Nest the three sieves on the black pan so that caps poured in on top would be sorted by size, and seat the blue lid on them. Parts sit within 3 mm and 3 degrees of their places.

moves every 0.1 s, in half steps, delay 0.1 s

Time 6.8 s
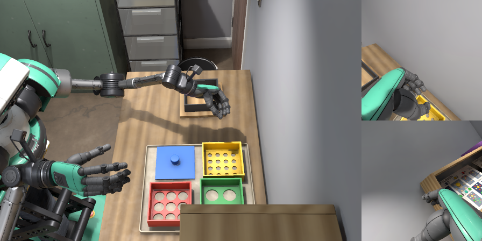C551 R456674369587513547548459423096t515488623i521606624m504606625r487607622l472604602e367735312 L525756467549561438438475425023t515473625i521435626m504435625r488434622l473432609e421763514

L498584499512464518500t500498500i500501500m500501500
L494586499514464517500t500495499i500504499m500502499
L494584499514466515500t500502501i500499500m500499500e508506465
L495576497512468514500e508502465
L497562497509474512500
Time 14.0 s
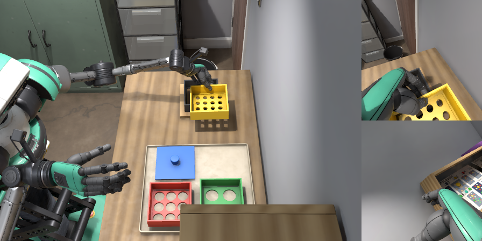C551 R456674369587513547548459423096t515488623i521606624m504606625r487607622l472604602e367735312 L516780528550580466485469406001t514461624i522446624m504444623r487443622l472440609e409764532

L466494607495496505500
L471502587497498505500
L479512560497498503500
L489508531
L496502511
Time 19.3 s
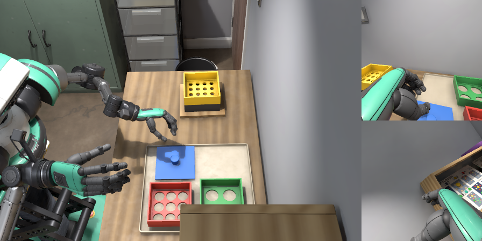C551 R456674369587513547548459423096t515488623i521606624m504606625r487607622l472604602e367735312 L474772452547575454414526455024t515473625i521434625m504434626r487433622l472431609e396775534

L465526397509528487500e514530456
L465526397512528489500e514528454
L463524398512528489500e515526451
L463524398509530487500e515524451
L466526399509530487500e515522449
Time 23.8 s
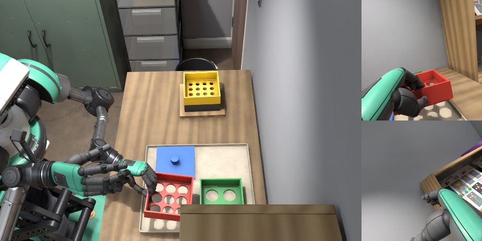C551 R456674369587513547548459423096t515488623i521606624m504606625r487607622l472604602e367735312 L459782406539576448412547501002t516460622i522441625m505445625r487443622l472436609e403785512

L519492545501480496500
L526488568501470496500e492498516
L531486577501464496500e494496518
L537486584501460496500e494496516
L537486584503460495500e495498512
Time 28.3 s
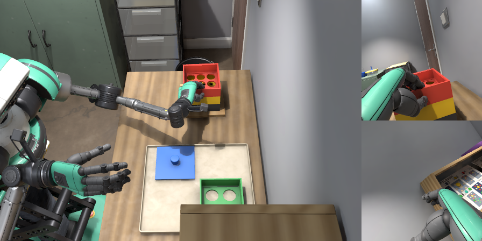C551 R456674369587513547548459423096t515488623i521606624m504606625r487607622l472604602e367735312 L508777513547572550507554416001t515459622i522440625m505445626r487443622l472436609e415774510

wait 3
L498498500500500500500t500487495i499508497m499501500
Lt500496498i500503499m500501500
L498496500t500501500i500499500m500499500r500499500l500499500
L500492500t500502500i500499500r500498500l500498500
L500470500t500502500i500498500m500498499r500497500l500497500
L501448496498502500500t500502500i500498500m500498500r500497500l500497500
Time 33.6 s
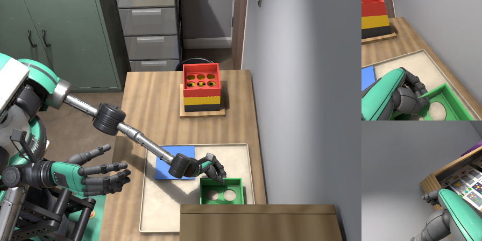C551 R456674369587513547548459423096t515488623i521606624m504606625r487607622l472604602e367735312 L523798427556577470478479405001t516460625i522445624m505445623r487445622l472441610e424761470

L500470500
L498448500
L498438500
L498442500
L500462500
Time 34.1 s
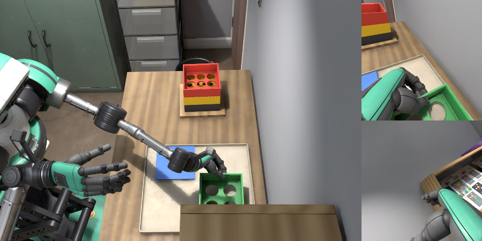C551 R456674369587513547548459423096t515488623i521606624m504606625r487607622l472604602e367735312 L523787427556577470478479405001t516460625i522445624m505445623r487444622l472441610e425758470

hold
hold
L497490523
L494478551498500499500
L490466580496498499500
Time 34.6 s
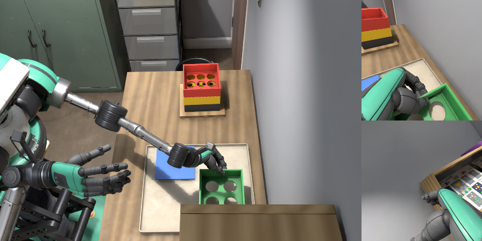C551 R456674369587513547548459423096t515488623i521606624m504606625r487607622l472604602e367735312 L523784431557577470478479405001t516460625i522445624m505445623r487444622l472441610e426760475

L488460595e500524584
L486456606e499518589
L487458608498498500500e494514586
L486456606498498499500e490508578
L486456606e487504575
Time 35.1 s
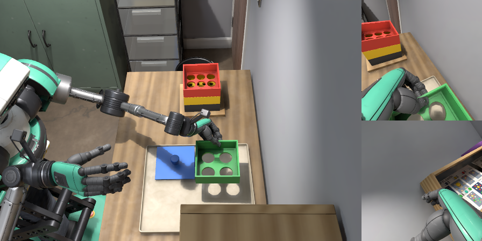C551 R456674369587513547548459423096t515488623i521606624m504606625r487607622l472604602e367735312 L520774457557576469479478405001t516460624i522445624m505445623r487444622l472441610e425765496

L486454606e485500574
L486456606498498500500e484496570
L487458608e483494568
L487460608498498499500e479492567
L487462608
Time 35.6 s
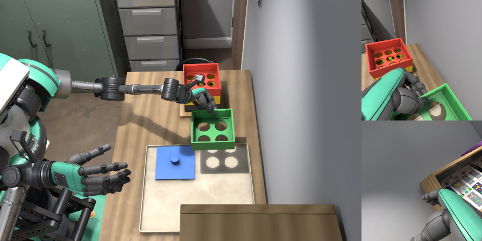C551 R456674369587513547548459423096t515488623i521606624m504606625r487607622l472604602e367735312 L517764482558576470480477405001t516460624i522445624m505445623r487444622l472441610e422764511

L487464608496498499500
L485472610
L483478611
L484484613498498499500e465490560
L486490612e463488558
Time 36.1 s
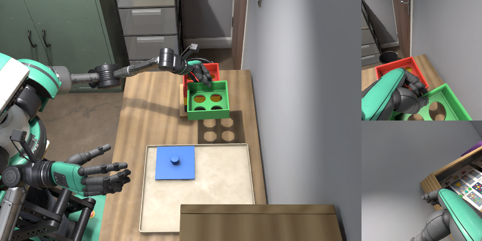C551 R456674369587513547548459423096t515488623i521606624m504606625r487607622l472604602e367735312 L514757513559574469480476405001t516460624i522445624m505445623r487444622l472441610e413762529

L484494615e461488552
L484496613498498500500e462488546
L484496613e463488542
L485498609498498499500e466488537
L488506587
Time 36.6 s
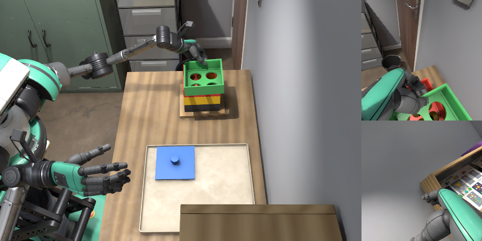C551 R456674369587513547548459423096t515488623i521606624m504606625r487607622l472604602e367735312 L511756542560574469481475405001t516460624i522445624m505445623r487444622l472441610e403759541

L492514560
L495512530
L498502511500498500500
hold
hold
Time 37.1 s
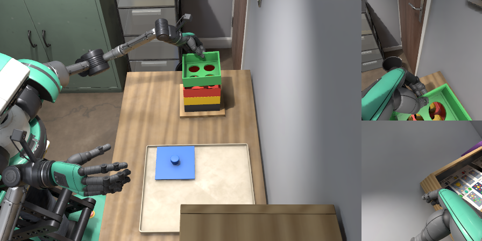C551 R456674369587513547548459423096t515488623i521606624m504606625r487607622l472604602e367735312 L510759550560573469482475405001t516460624i522445624m505445623r487444622l472441610e401758543

L498508499
L498514499499498502500
L498514499
L498508499
L494504499498500500500
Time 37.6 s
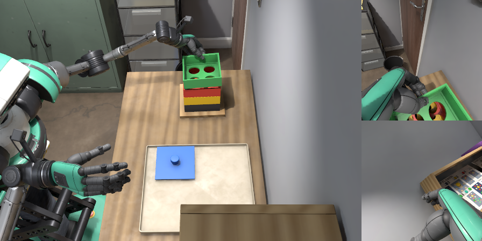C551 R456674369587513547548459423096t515488623i521606624m504606625r487607622l472604602e367735312 L510761550560574470483474405001t516460624i522445624m505444623r487444622l472441610e400759543

L490500500
L493500504499500506500
L499500506502500510500
L504500507506500507500
L503500505509500502500
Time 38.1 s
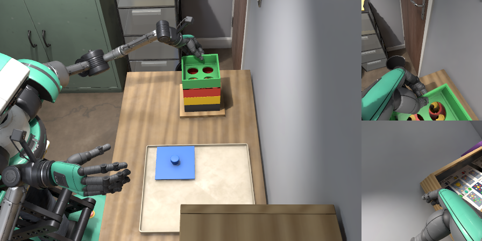C551 R456674369587513547548459423096t515488623i521606624m504606625r487607622l472604602e367735312 L509762551556577471484476404001t516460624i522445624m505445623r487444622l472441610e401758543

L500498502508500500500
L500498498506500501500
L499500496
L499502496
hold
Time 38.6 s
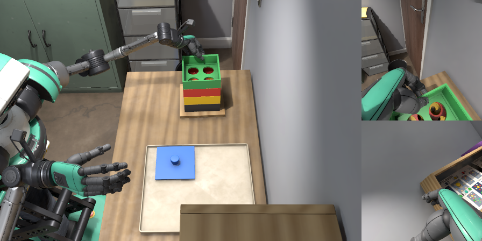C551 R456674369587513547548458423096t515488623i521606624m504606625r487607622l472604602e368735312 L509763550556579475484480403001t516460624i522445624m505445623r487444622l472441610e401759543

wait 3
Lt499495498i499509496m500509495
L500498498t500498500i500503499m500503499r500501500
L500496498t500500499i500499500m500499500r500499500l500499500
L500492498t500499500i500498501m500497501r500498500l500498500
L500472500t500500499i500497500m500497500r500497500l500497500
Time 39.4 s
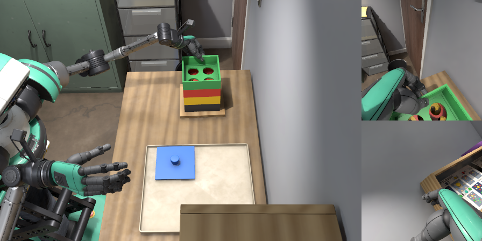C551 R456674370587513547548458423096t515488623i521606624m504606625r487607622l472604602e367735312 L509763550556579475484480403003t515463625i522445624m504445623r487445622l472441610e401759543

L500448498t500501500i500497500m500497500r500496500l500497500
L494426483502502500500t500506500i500494500m500494501r500493500l500494500
L489418464502504500500t500513500i500488501m500487502r500488500l500491500
L483428436504508499500t500517500i500483501m500482502r501489499l500489500e517480494
L475444413506510499500t500517499i500484500m500482501r501487499l500487500e513488493
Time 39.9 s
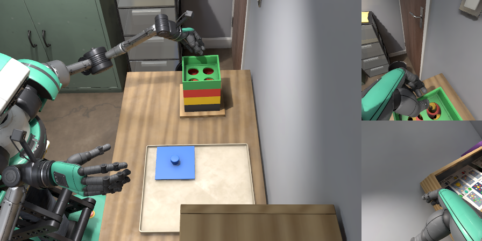C551 R456674369587513547548458423096t515488623i521606624m504606625r487607622l472604602e367735312 L508749547556579475483481403016t515468625i522437625m504437624r487436622l472434610e405754542

L472458402508512500500i500491500m500490500r500489499l500489500e512496491
L471464398506514501500m500497500r500492500
L471472398506514501500t500502500
L471484396506514501500i499499500
L471506394508514500500
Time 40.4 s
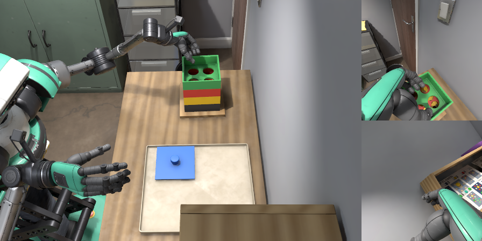C551 R456674369587513547548459423096t515488623i521606624m504606625r487607622l472604602e367735312 L500738520554580474472488405048t515485624i522422625m504421625r488421621l472419610e410753537

L471524396508514498500
L473542404506514499500e500526484
L474556410506514501500e497528486
L478566415506514501500e493532487
L479572419506512501500
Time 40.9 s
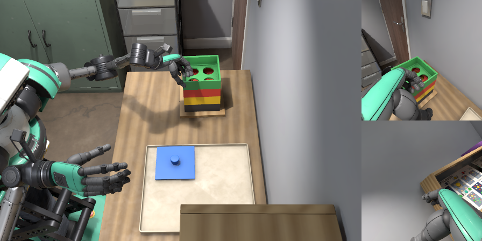C551 R456674369587513547548459423096t515488623i521606624m504606625r487607622l472604602e367735312 L493747495552581473461495408048t515485624i521421625m504422625r488421622l472419610e411760533

L477572421506512501500
L477574421506512501500
L477574421506512499500
L477574421506512499500
L477572421506512501500e498528474
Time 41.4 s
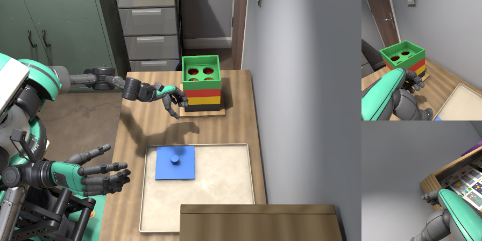C551 R456674369587513547548459423096t515488623i521606624m504606625r487607622l472604602e367735312 L487764477549583473453499412048t515485624i521421625m504422625r488421622l472419610e409768528

L477572421508512500500e499524471
L477572421508512498500e499526469
L478574425506512499500e496528468
L483568446504510501500
L491556471504508501500
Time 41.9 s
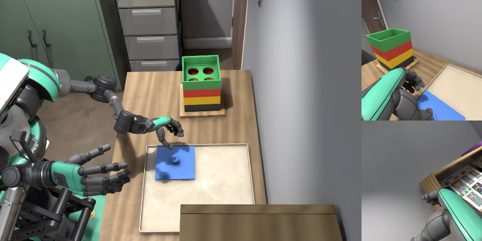C551 R456674369587513547548459423096t515488623i521606624m504606625r487607622l472604602e367735312 L481785455547584473443506418048t515485624i521421625m504422625r488421622l472419610e408776519

L495534489
hold
hold
hold
L500520498500502500500
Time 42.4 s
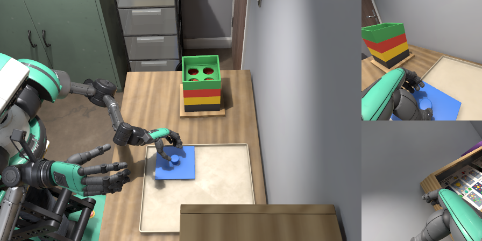C551 R456674369587513547548459423096t515488623i521606624m504606625r487607622l472604602e367735312 L480791453546585473441507419048t515485624i521421625m504422625r488421622l472419610e407778519

L501540496
L500550498
L500544500
L498528500
hold
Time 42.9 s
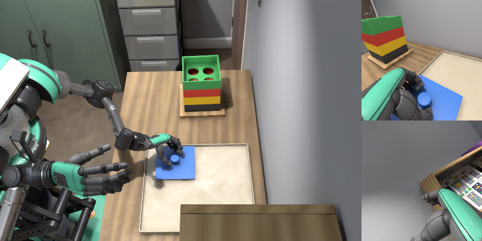C551 R456674369587513547548459423096t515488623i521606624m504606625r487607622l472604602e367735312 L480801452546585473440507420048t515485624i521421625m504422625r488421622l472419610e404780519

L500500500
hold
Lt501493500i500507500m500507500r500507500
Lt502485500i501506501m499506502
Li501506501m499506502r499508501
Li501506501m500507501r498507501
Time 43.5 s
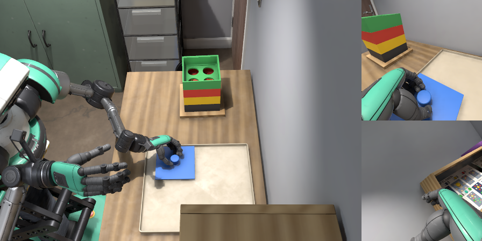C551 R456674369587513547548459423096t515488623i521606624m504606625r487607622l472604602e367735312 L480801452546585473440507420035t516477625i521427626m504427626r488427622l473419610e404780519

Lt501488499i500507500m500509499r498507501
Lt501484498i500508500m500510499r498509500
Lt502479496i499509499m500510498r500510498
L500504500498500500500t502479495i499510498m501511497r501511497
Lt501481496m501512496r502507497
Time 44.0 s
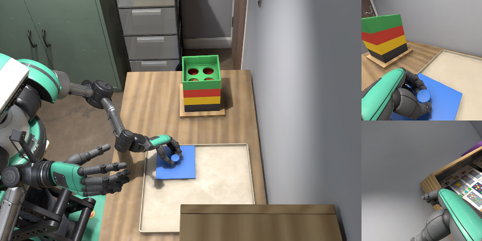C551 R456674369587513547548459423096t515488623i521606624m504606625r487607622l472604602e367735312 L480800452546584473440507420026t517473626i522432627m503432628r486439621l472419610e404780519

Lt500483496r501498499
hold
hold
L500502500
L500496500
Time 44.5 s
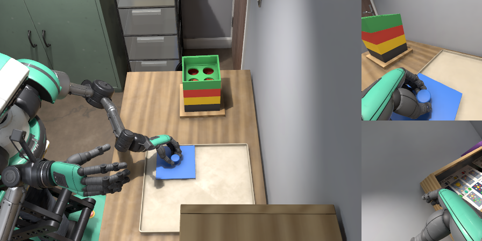C551 R456674369587513547548458423096t515488623i521606624m504606625r487607622l472604602e367735312 L480800452546584472440507420026t517474626i521432627m504433628r487437620l472419610e404780520

L500476500e511490502
L500450500e518484500
L500420500e525480494
L500404500e530478489
L500396498e534474486
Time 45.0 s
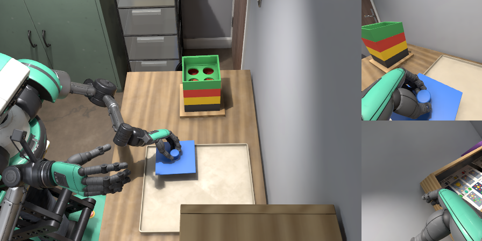C551 R456674369587513547548458423096t515488623i521606624m504606625r487607622l472604602e367735312 L480787452546584473440507420026t516474626i521432627m503433628r487437620l472419610e409777519

L500402500e535472483
L500420500e529476485
L500442500
L500466500
hold
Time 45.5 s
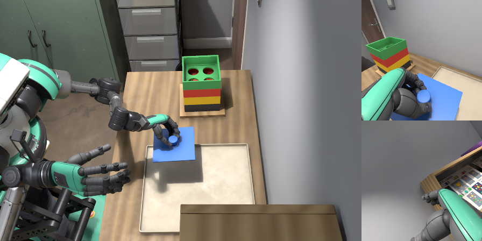C551 R456674369587513547548459423096t515488623i521606624m504606625r487607622l472604602e367735312 L480769452546584473440507420026t516474626i521432627m503433628r487437620l472419610e415771515

hold
hold
L505490519
L512478542
L520464567499500502500
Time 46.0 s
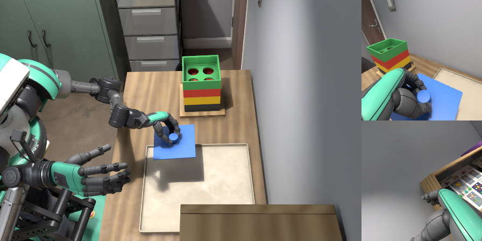C551 R456674369587513547548459423096t515488623i521606624m504606625r487607622l472604602e367735312 L481768455546584473440507420026t516474626i521432627m503433628r487437620l472419610e415771516

L526458582e488474552
L528454592500500502500e485468557
L529452596500500502500e482468554
L529452594e481470548
L529452594500500502500e482470545
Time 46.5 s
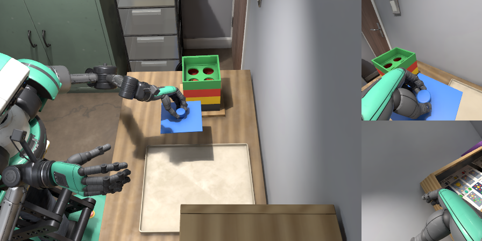C551 R456674369587513547548459423096t515488623i521606624m504606625r487607622l472604602e367735312 L489756479544585472440505420026t516474626i521432627m503433628r487437620l472419610e411763531

L529456596500500502500
L530458598
L530466598500500502500
L530472600
L532482601499500502500
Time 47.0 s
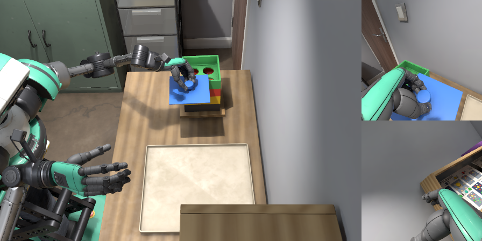C551 R456674369587513547548459423096t515488623i521606624m504606625r487607622l472604602e367735312 L496748501542586472439504421026t516474626i521432627m503433628r487437620l472419610e407758538

L533488603e478478528
L531494602e479478526
L528498598500500500500e484482520
L523508577e489492513
L516514552
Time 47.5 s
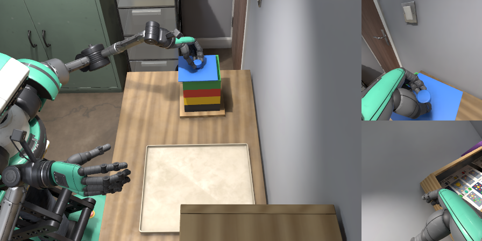C551 R456674370587513547548458423096t515488623i521606624m504606625r487607622l472604602e367735312 L505747528540587471439502421026t516474626i521432627m503433628r487437620l472419610e402752545

L508510525502498500500
hold
hold
L498498499500500500500
hold
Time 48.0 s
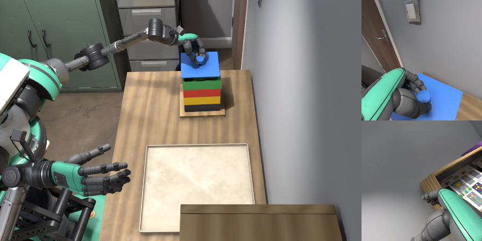C551 R456674369587513547548459423096t515488623i521606624m504606625r487607622l472604602e367735312 L506748531541587472439502421026t516474626i521432627m503433628r487437620l472419610e401752546

L500500500
L500510500500500502500
L500518500501502504500
L500518500
L500508502
L503502505
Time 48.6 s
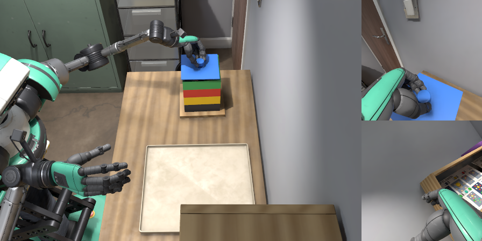C551 R456674369587513547548459423096t515488623i521606624m504606625r487607622l472604602e367735312 L506752531539588472439501421026t516474626i521432627m503433628r487437620l472419610e401753546

L506500509
L506500507502500500500
L503498505
L500502502503500495500
L498504499505500495500
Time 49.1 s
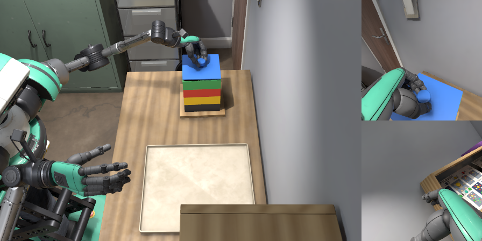C551 R456674369587513547548459423096t515488623i521606624m504606625r487607622l472604602e367735312 L508752533539588472439502421026t517474626i521433627m503433628r487437620l472419610e401753545

L495506497505500495500
L495504497503500497500
hold
L498500499
hold
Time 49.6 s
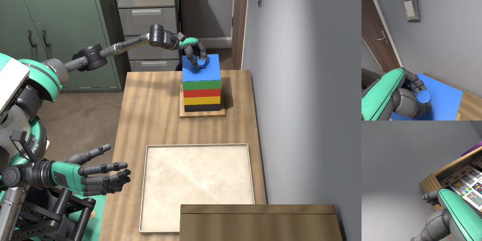C551 R456674369587513547548459423096t515488623i521606624m504606625r487607622l472604602e367735312 L507754532542587475439507421027t517475626i521433627m503433627r487436621l472419610e399754547

hold
Lt499498499i500504499m500506498r500498501
Lt499500500i500501500m500501500r500499500
L498498500t500501500i500499500m500499500l500499500
L498496500t500501500i500498500m500498500r500499500l500498500
Li500497500m500497500r500498500l500497500
L500492500t500502500i500497500m500497500r500497500l500497500
L500476500t499505499i500494499m501494499r500491501l500493499
L498456499t499508498i500491498m501491498r500486501l500489497
